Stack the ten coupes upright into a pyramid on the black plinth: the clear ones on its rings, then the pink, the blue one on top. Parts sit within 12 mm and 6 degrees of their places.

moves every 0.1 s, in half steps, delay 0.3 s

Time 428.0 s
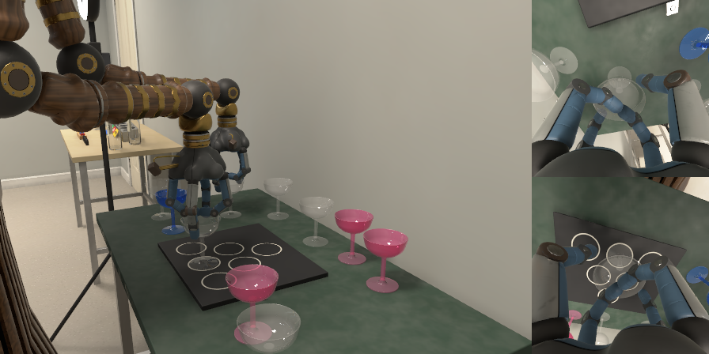C516 R458596486500600500504500600116t500433679i508500649m500568679r492500648e405510398 L467599579500600500447500415085t500551680i508500648m500447680r492500649e385507518

Lt500490496
Lt500488496
Lt500486496m499511497
hold
hold
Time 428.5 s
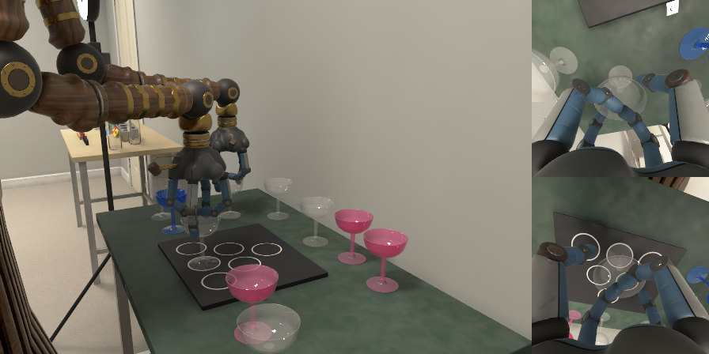C516 R458596486500600500504500600116t500433679i508500649m500568679r492500648e405510398 L467599579500600500447500415083t500551678i508500648m500449680r492500649e385507518

hold
hold
L499498497
hold
hold
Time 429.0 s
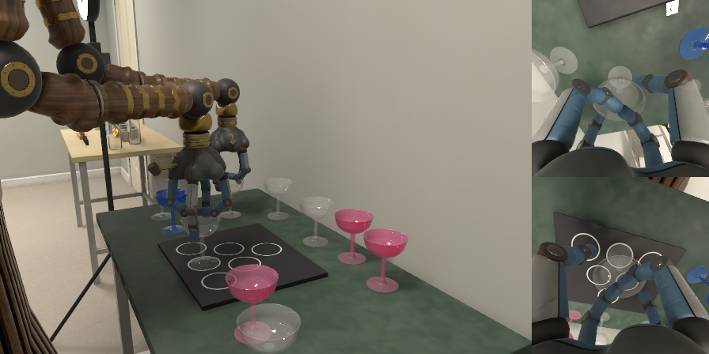C516 R458596486500600500504500600116t500433679i508500649m500568679r492500648e405510398 L467599579500600500447500415082t500549678i508500648m499447680r492500649e385507518

hold
R506478501501500498500
R517456507 L498494499
R535448520 L497476494
R556452532 L495456484
R578460542 L488452461
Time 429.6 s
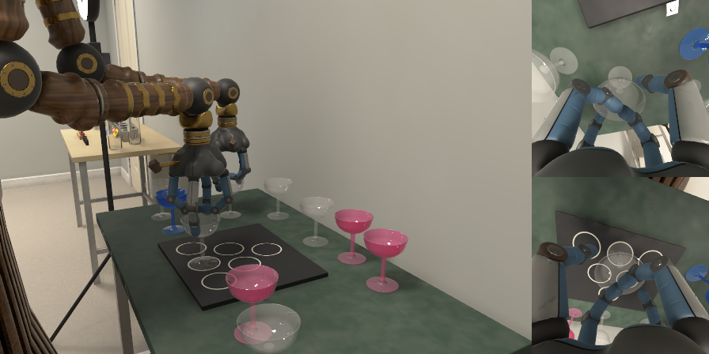C516 R460593487500600500504500600116t500433679i508500649m500568679r492500648e405510398 L467599579500600500447500415082t500549678i508500648m499447680r492500649e385507518

R591470547 L480458434
R594478549 L472474411
R594484549 L469488397498500499500
R596490550 L467496392
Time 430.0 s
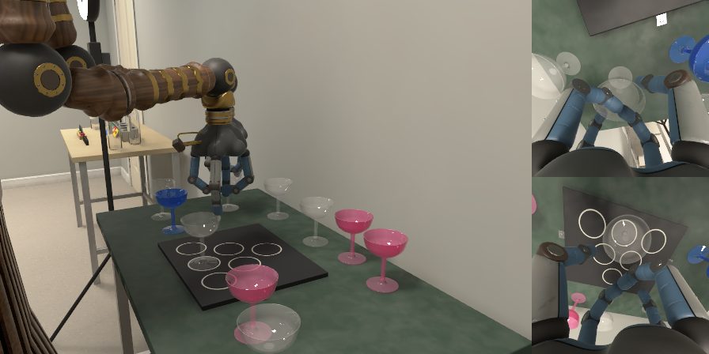C516 R476583496500600500504500600116t500433679i508500649m500568679r492500648e416511410 L465589571500600501447501415082t500549678i508500648m499447680r492500649e375509517

R595494552 L468498390
R595498551 L469500393
R596502550 L470502391e451498518
R596506550e572462575 L468500390
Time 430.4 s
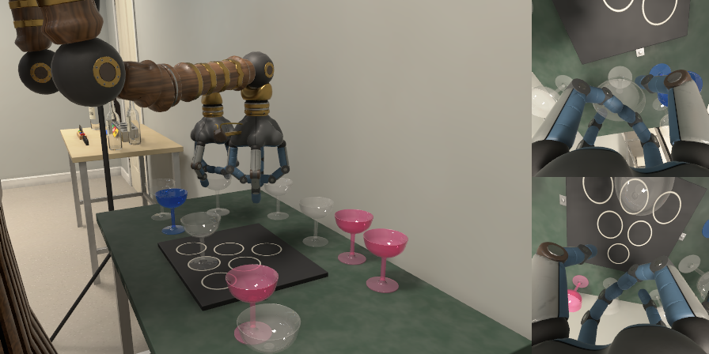C516 R495581506500600500504500600116t500433679i508500649m500568679r492500648e428509422 L459588552501600501447501415082t500549678i508500648m499447680r492500649e362510518

R592510548 L467500392
R583518545 L469500400
R572526536 L475500410
R546534524 L480498426
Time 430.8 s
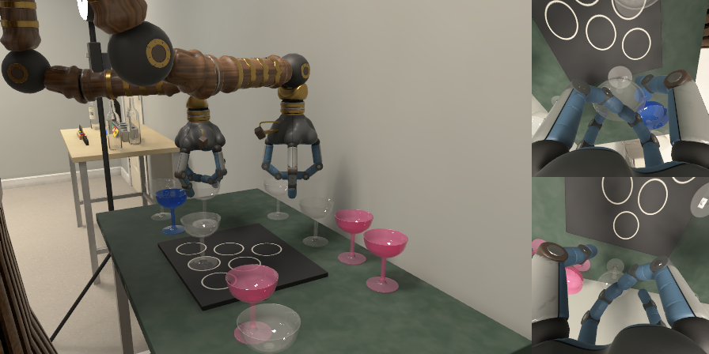C516 R518583519499600500504500600116t500433679i508500649m500568679r492500648e448499443 L452588526501600501447501415082t500549678i508500648m499447680r492500649e347510522

R524536511 L482498446
R508524502 L490500469
L495500488
hold
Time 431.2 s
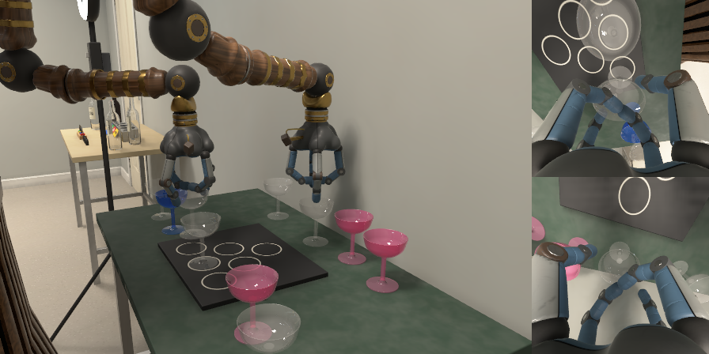C516 R530590525499600499504501600116t500433679i508500649m500568679r492500648e460490453 L447588510501600500447501415082t500549678i508500648m499447680r492500649e344509523

hold
hold
hold
R498520499 L501512498
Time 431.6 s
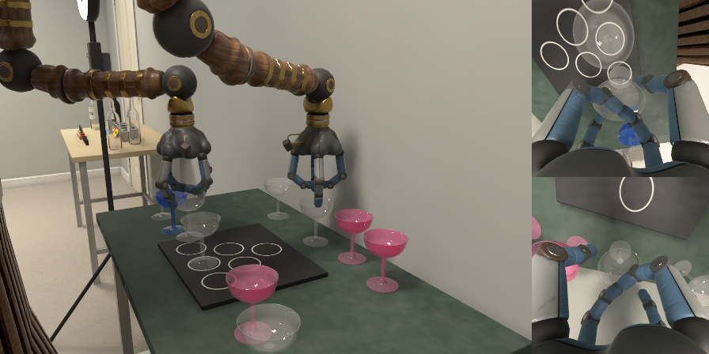C516 R530591525500600500504500600116t500433679i508500649m500568679r492500648e460490453 L447588509500600500447500415082t500549678i508500648m499447680r492500649e344509523

R498538499 L499526497
R498536496 L499532497
R499522497 L501528498
L498518499
R497500498 L498508499
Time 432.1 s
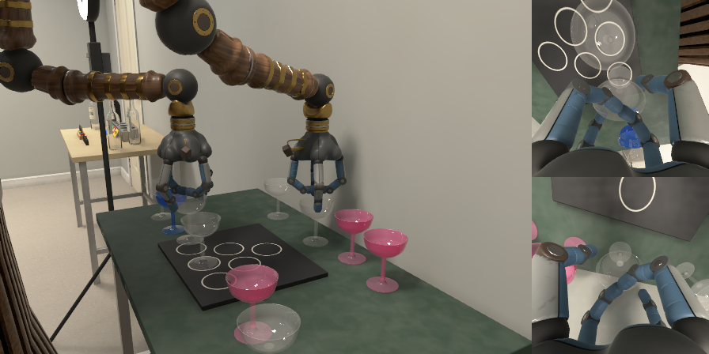C516 R530596525500600500504500600116t500433679i508500649m500568679r492500648e462487455 L447592509500600500447500415082t500549678i508500648m499447680r492500649e344509523

hold
hold
hold
Lt500515500m500489500
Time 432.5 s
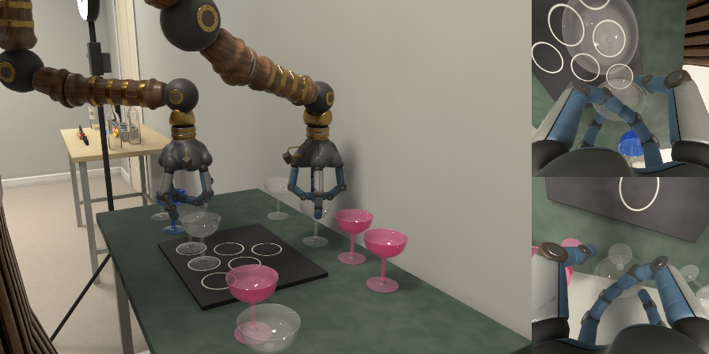C516 R530599525500600500504500600116t500433679i508500649m500568679r492500648e463487456 L447596509500600500447500415082t500549678i508500648m499447680r492500649e345509523

Lt500517500m500489501
R499498497 Lt500518500m500487501
Lt500512500m500490499
Lt500504501m500495499
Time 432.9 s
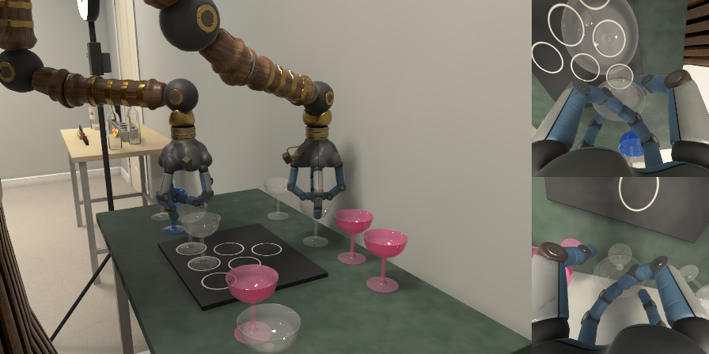C516 R530599525500600500504500600116t500433679i508500649m500568679r492500648e463487456 L447596509500600500447500415093t500556678i508500648m499443680r492500649e345509523

Lt500499501m501499499
hold
hold
hold
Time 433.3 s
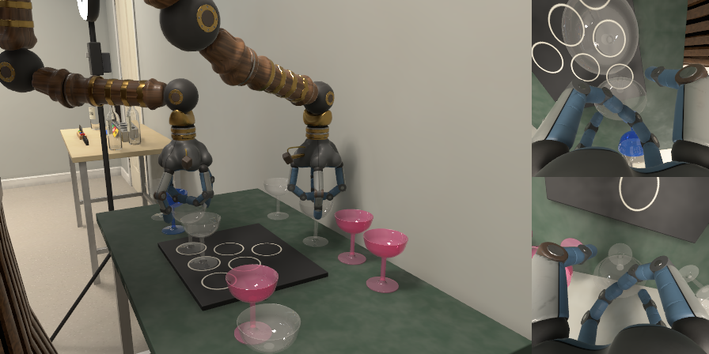C516 R530599525500600500504500600116t500433679i508500649m500568679r492500648e463487456 L447596509500600500447500415119t500570678i508500648m499432680r492500649e345509523

Rt500517500m500489500
hold
Rt500513500m500489500
Rm500490499
Rm500492499
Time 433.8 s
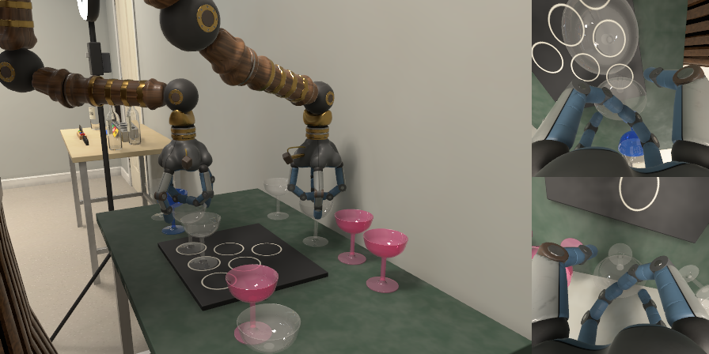C516 R530599525500600500504500600101t500442679i508500649m500563680r492500648e463487456 L447596509500600500447500415116t500568679i508500648m500433679r492500649e345509523

Rm500493499
Rt500502499m500491499
Rt500504498m500489498
Rt500506497m500489498
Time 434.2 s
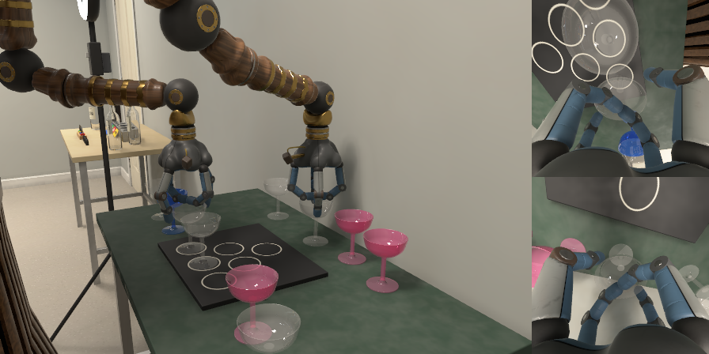C516 R530599525500600500504500600084t500449680i508500649m500553679r492500648e463487456 L447596509500600500447500415116t500568679i508500648m500433679r492500649e345509523

Rt500509496m500489498
Rt500512496m500489497
Rt500513497
R497494498 L498496499
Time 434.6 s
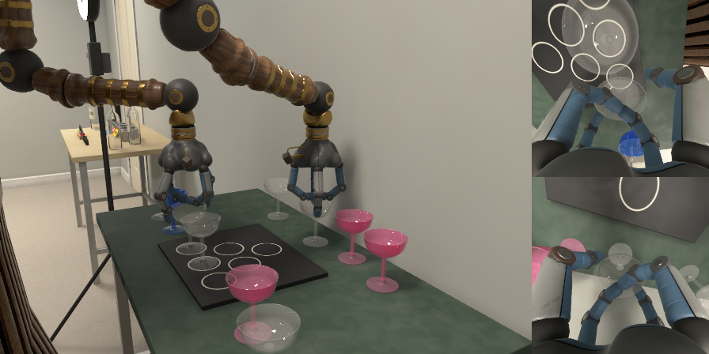C516 R530599525500600500504500600083t500448679i508500649m500550679r492500648e463487456 L447596509500600500447500415116t500568679i508500648m500433679r492500649e345509523

R493476496 L496478502
R485458494502498501500 L491460511
R460454486502490501500 L481452530
R434462479499482502500 L470454549e474496517
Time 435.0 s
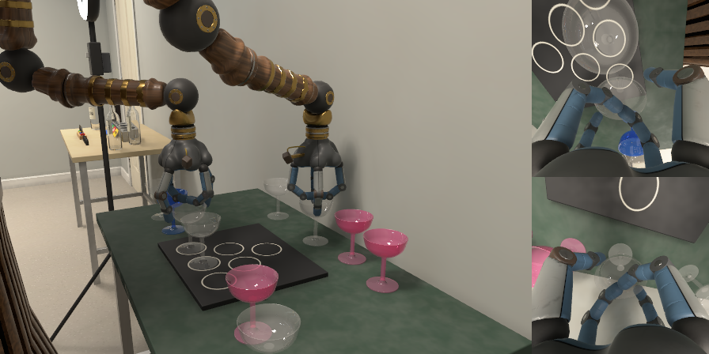C516 R530597525500600500504500600082t500451678i508500649m500553680r492500648e461488454 L447594509500600500447500415116t500568679i508500648m500433679r492500649e344509523

R412474473497476501500 L461460570e467492522
R401486472500474500500 L454470585e463490520
R394494468500472500500 L453480591e461490517
R392498467499472502500 L453486591501500503500e464490514
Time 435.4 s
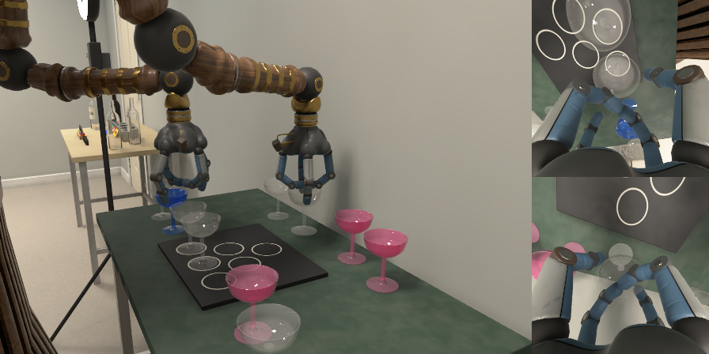C516 R520589522500600501495499600082t500451678i508500649m500553680r492500648e453496447 L443585517501600500447500415116t500568679i508500648m500433679r492500649e339509525

R394500468499472502500 L452492592e465488513
R396502469499472502500 L453496591e465488513
R402500470499474502500 L451500590
R413500471499478502500 L450502591
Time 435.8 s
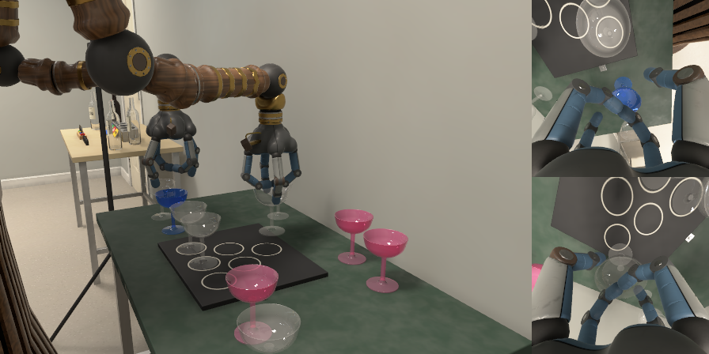C516 R495588515500600501472499596082t500451678i508500649m500553680r492500648e433507430 L431581540500600499447499415116t500568679i508500648m500433679r492500649e328505530

R430500477499482502500 L451506590
R448500482499486502500 L452512588e478490511
R471500490 L459520580e483492513
R489500496 L466528568
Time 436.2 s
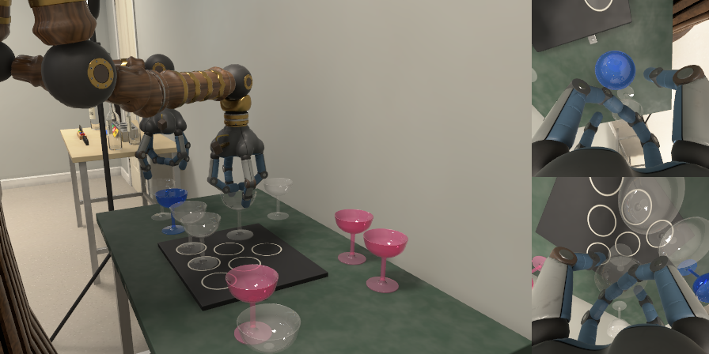C516 R477588509500600500457500590082t500451678i508500649m500553680r492500648e425509421 L422581558500600499447499415116t500568679i508500648m500433679r492500649e323503532

L476534546
L484536523503500499500
L493524508
hold
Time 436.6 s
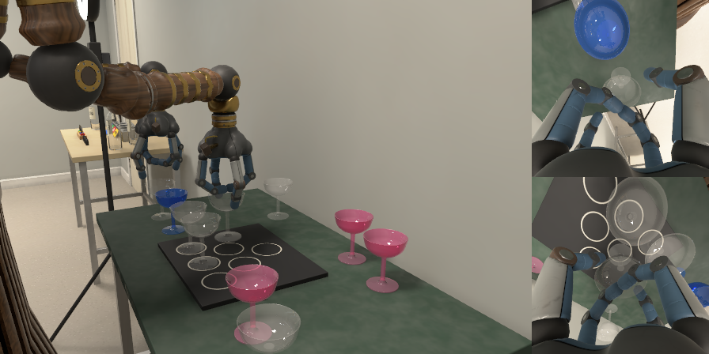C516 R472588508500600500453500588082t500451678i508500649m500553680r492500648e421510418 L413588575499600499447499415116t500568679i508500648m500433679r492500649e320502533

hold
hold
hold
hold
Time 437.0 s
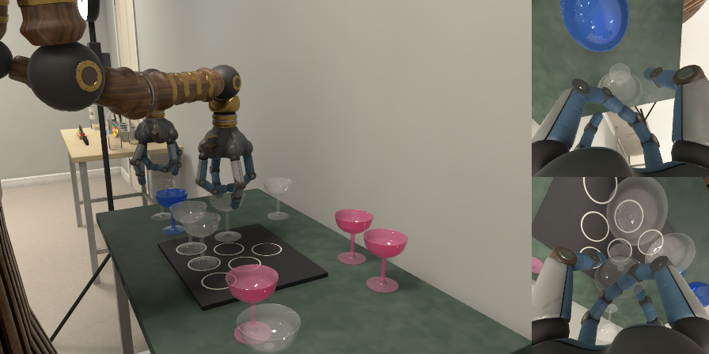C516 R472588508499600500453500588082t500451678i508500649m500553680r492500648e421510418 L412591577500600500447500415116t500568679i508500648m500433679r492500649e320502533

L500498496
hold
hold
hold
R500512496 L499520497
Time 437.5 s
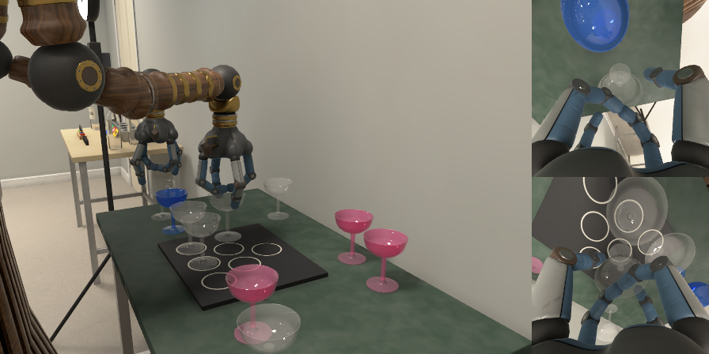C516 R472588508499600500453500588082t500451678i508500649m500553680r492500648e421510418 L413591576500600500447500415116t500568679i508500648m500433679r492500649e320502533

R502528492501500498500 L499538497
R499532493 L501536498
R498528495 L499522497
R499518497 L499510497
R499508497
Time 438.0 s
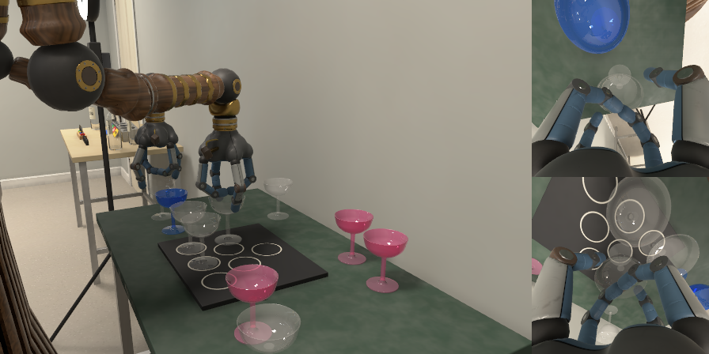C516 R473592507500600500453500588082t500451678i508500649m500553680r492500648e421510417 L413596576500600500447500415116t500568679i508500648m500433679r492500649e321503533

hold
hold
hold
Rt500485500m500511500
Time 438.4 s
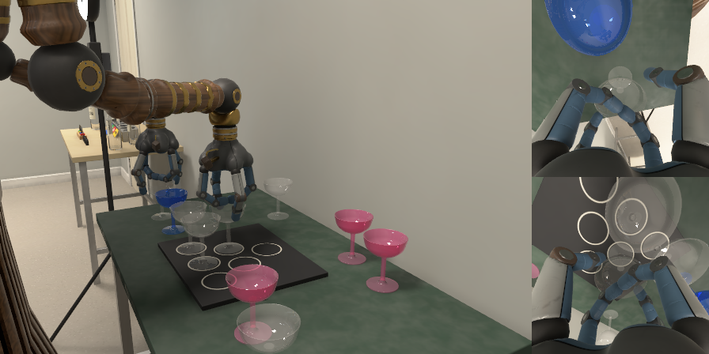C516 R473596507500600500453500588082t500451678i508500649m500553680r492500648e421510417 L413599576500600500447500415116t500568679i508500648m500433679r492500649e322503532

Rt500483500m500511501
Rt500483500m500513501
R499500497t500488500m500510500
Rt500496500m500505499
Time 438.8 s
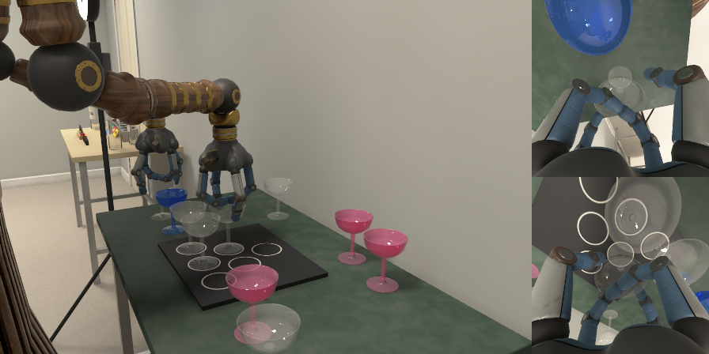C516 R472596507500600500453500588085t500449678i508500649m500554680r492500648e421510417 L413599576500600500447500415116t500568679i508500648m500433679r492500649e322503532

Rt500500501m500502499
Rt500502501m500500499
hold
Rt500501500
